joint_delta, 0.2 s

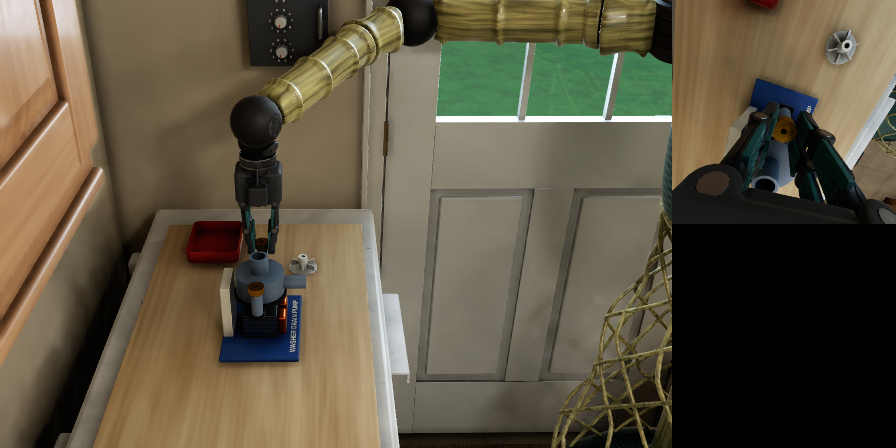R joints 82 46 89 82 -93 -81 -36, 860 -270 1016, 1 0 -100, -95 30 -1, 23. Torso joints 803. Base. Camera 1138 869 1738, -30 -81 -51, -94 35 0

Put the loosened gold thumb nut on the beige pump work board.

R501500498502501501247495 T498 B500500500
